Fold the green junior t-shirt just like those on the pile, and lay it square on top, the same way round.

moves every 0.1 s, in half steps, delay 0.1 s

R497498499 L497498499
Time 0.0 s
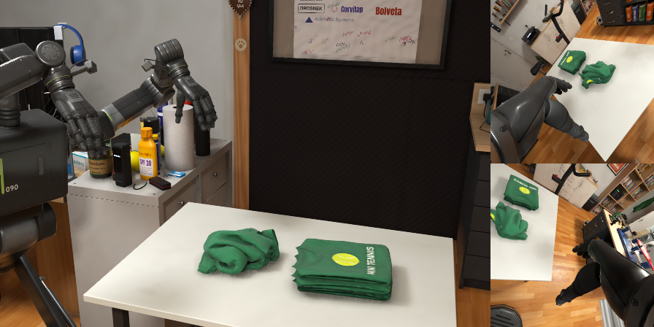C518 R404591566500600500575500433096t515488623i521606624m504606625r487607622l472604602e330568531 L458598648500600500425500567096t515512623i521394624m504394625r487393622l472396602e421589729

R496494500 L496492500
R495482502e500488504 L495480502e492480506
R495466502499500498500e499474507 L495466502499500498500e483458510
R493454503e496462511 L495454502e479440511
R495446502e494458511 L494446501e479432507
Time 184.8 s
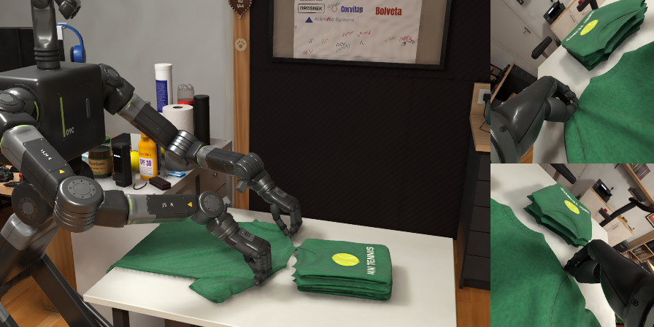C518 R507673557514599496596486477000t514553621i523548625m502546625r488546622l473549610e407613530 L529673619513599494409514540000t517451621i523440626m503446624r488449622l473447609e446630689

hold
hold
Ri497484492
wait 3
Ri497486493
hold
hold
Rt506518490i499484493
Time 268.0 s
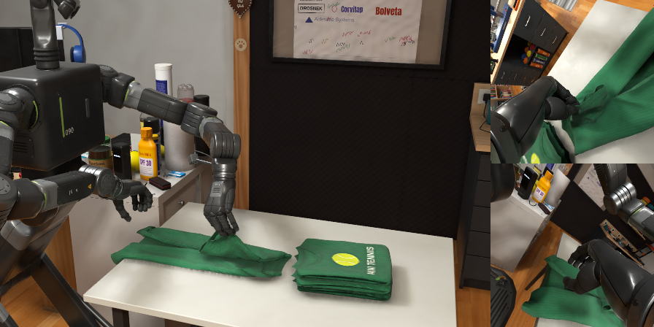C518 R420651604512595529538468587029t515525624i521569625m504569625r487570622l472571609e372599500 L485652582527595515542474587000t514459625i522448626m504452625r487453621l473452610e463599669

L521478539495502504500
L522480540
L522482540496500502500
L522482540495500502500
L523484542495500502500
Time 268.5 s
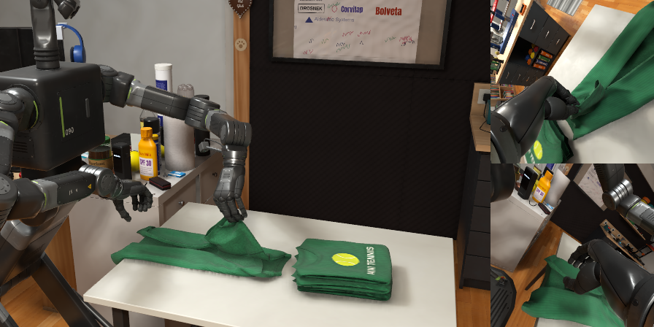C518 R420651604512595529538468587029t515525624i521569625m504569625r487570622l472571609e372599500 L490647591525596512544478587000t514459625i522448626m504452625r487453621l473452610e464598677

L521486543495502502500
L520488541495502504500
L520490539
L520492539496500502500
L519492538496500502500
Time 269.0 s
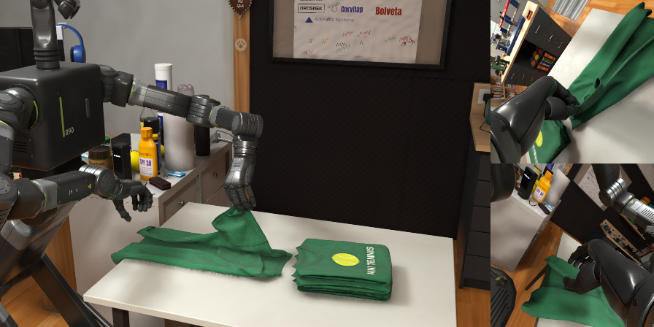C518 R420651604512595529538468587029t515525624i521569625m504569625r487570622l472571609e372599500 L496644601523597507545483588000t514459625i522448626m504452625r487453621l473452610e464598686

L519494538496500502500
L517496534496500502500
L510498522
hold
hold
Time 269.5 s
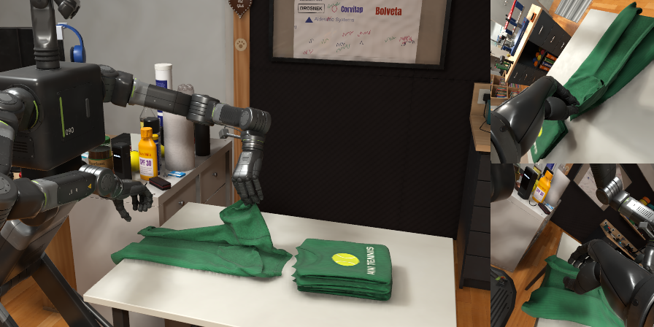C518 R420651604512595529538469587029t515525624i521569625m504569625r487570622l472571609e372599500 L501643609522598504545487588000t514459625i522448626m504452625r487453621l473452610e464598692

hold
L498496501
hold
hold
hold
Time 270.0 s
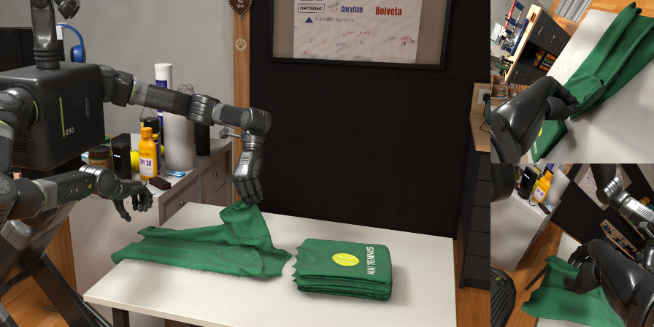C518 R420651604512595529538469587029t515525624i521569625m504569625r487570622l472571609e372599500 L501643609522598504545486588000t514459625i522448626m504452625r487453621l473452610e464598692

hold
L499500518496502502500
L498500536495502502500
L501504548493500503500e493502543
L501504548493500503500
L503508547493502505500
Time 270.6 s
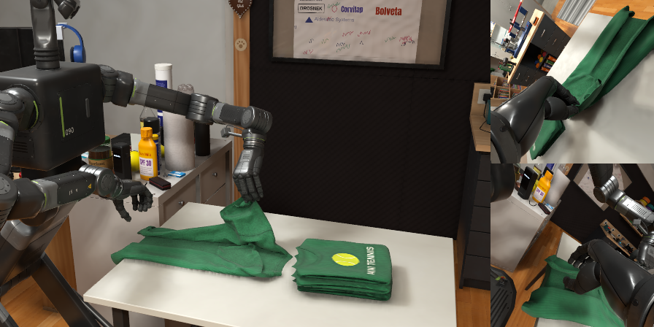C518 R420651604512595529538469587029t515525624i521569625m504569625r487570622l472571609e372599500 L501644617520598499546491588000t514459625i522448626m504452625r487453621l473452610e462599700

L505510546493502505500
L505516546493502505500
L508518542493502503500
L506524539493502503500
L506526534493502505500
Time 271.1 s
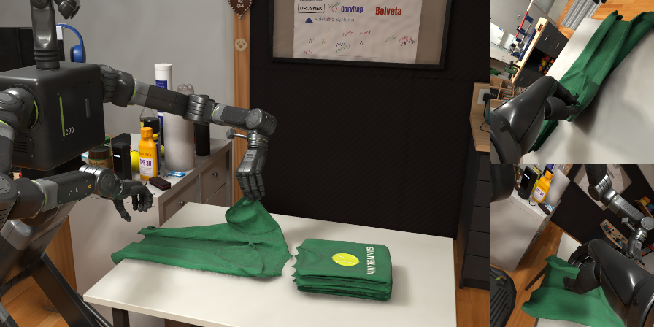C518 R420651604512595529538469587029t515525624i521569625m504569625r487570622l472571609e372599500 L503648627516598493548498588000t514459625i522448626m504452625r487453621l473452610e459602707

L507528532493500505500
L507528525493500503500
L503518516
hold
L498498501
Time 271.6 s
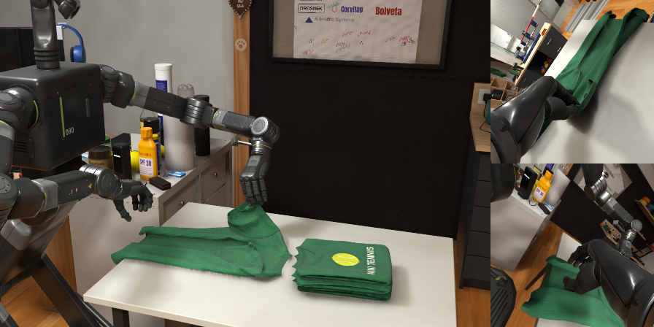C518 R420651605512595529538469587029t515525624i521569625m504569625r487570622l472571609e372599500 L504655633513598488548504587000t514459625i522448626m504452625r487453621l473452610e456605710

hold
hold
hold
hold
L497498499
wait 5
L498486486502500499500
L499474472505500498500
L497468464507500495500
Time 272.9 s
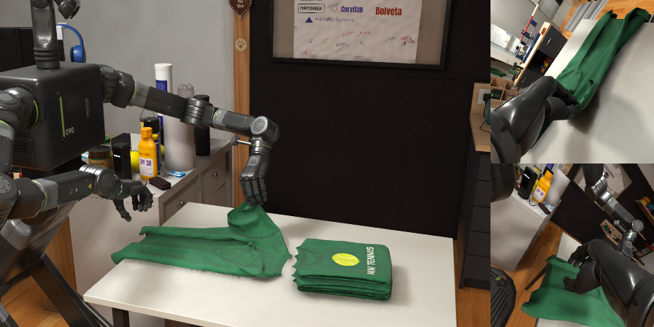C518 R420651605512595529538469587029t515525624i521569625m504569625r487570622l472571609e372599500 L504653632514598489548503588000t514459625i522448626m504452625r487453621l473452610e457605709

L495472465508498494500
L493476464507498497500
L492482462507498497500
L490486458507498495500e514484472
L488486453508498494500
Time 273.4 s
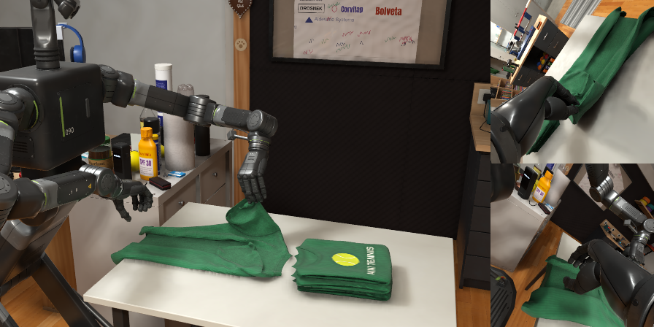C518 R420651604512595529538469587029t515525624i521569625m504569625r487570622l472571609e372599500 L503648622517598496547495588000t514459625i522448626m504452625r487453621l473452610e460602703

L487486451508498494500
L486488449508500494500
L485492450508500494500
L483496451508498494500
L482502449507498497500
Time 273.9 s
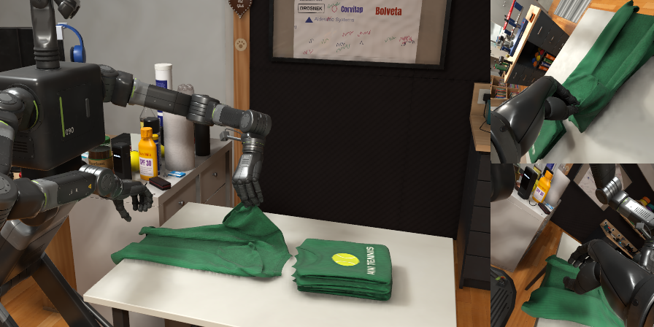C518 R420651604512595529538469587029t515525624i521569625m504569625r487570622l472571609e372599500 L500646609522597505546485588000t514458625i522448626m504452625r487453621l473452610e463599693

L480508450507498497500
L481514452507498495500
L482518453507498495500
L482522453507500495500
L483522457507500495500
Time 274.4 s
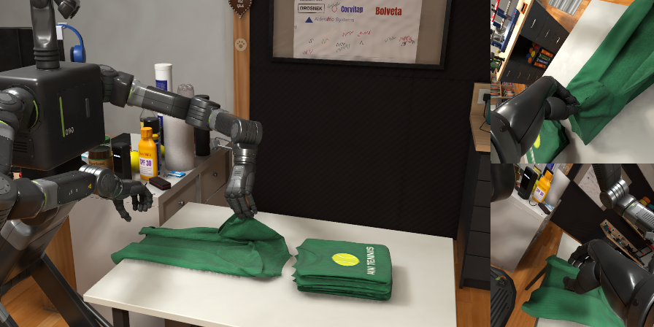C518 R420651604512595529538469587029t515525624i521569625m504569625r487570622l472571609e372599500 L496650595526596512543477587000t514458625i522448626m504452625r487453621l473452610e464599678

L484522463505498496500
L485524467505498496500e496500462
L484526470505500496500
L487528471505500496500
L485532476505498498500
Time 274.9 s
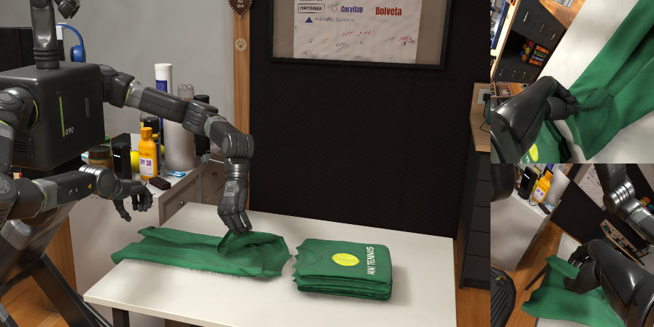C518 R420651604512595529538468587029t515525624i521569625m504569625r487570622l472571609e372599500 L493656586529594517542472586000t514458625i522448626m504452625r487453621l473452610e463600670

L485532476505498498500
L489532479505500496500
L489530481503500497500
L492520491
hold
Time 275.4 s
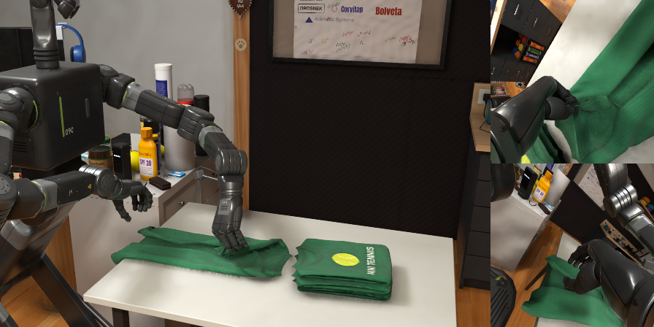C518 R420651604512595529538468587029t515525624i521569625m504569625r487570622l472571609e372599500 L490665580530593521540467585000t514458625i522448626m504452625r487453621l473452610e460603661

hold
L501496502500500500500
hold
hold
L499498503
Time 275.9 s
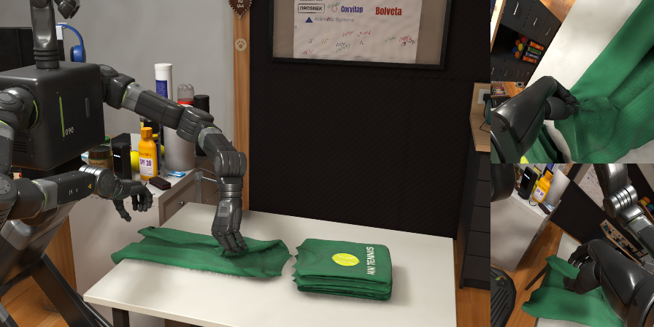C518 R420651604512595529538468587029t515525624i521569625m504569625r487570622l472571609e372599500 L490665580530593522540467585000t514458625i522448626m504452625r487453621l473452610e460603660

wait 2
L498502501
L497506499
L494508496
L494508496
L497508497
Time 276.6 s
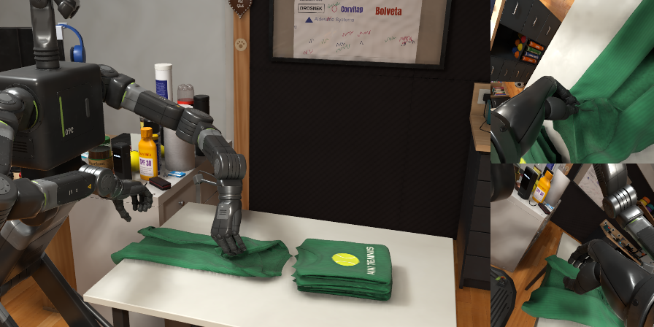C518 R420651604512595529538468587029t515525624i521569625m504569625r487570622l472571609e372599500 L489667579530593522540467585000t514458625i522448626m504452625r487453621l473452610e459604659

L497508499t505467484
L497502499t504475489i498516493m501504497r500497501l499496500
Lt502488496i499507497m501500499r500496500l500497499
L498494501t501504499i499493500m500491500r500493500l500490500
Lt500501499i497500499m500496500r500496500l500496500
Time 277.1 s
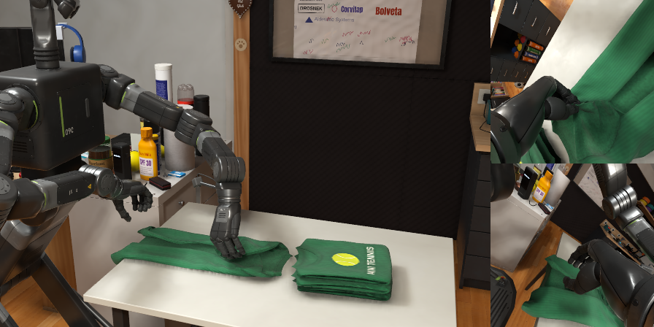C518 R420651604512595529538468587029t515525624i521569625m504569625r487570622l472571609e372599500 L489668578530593522540467585000t514458625i523446626m504448625r487449621l473447609e459604658

L499494503t501507500i497495499m500492501r500492500l499493500
Lt501505500i498498499m500497501r500496500l500498500
L499494503t501509500i499492499m500493500r500492500l500493500
Lt500503500i500498500m500499500r500498500l500497500
L498494501t500506500i501494501m500494500r500493500l500493500
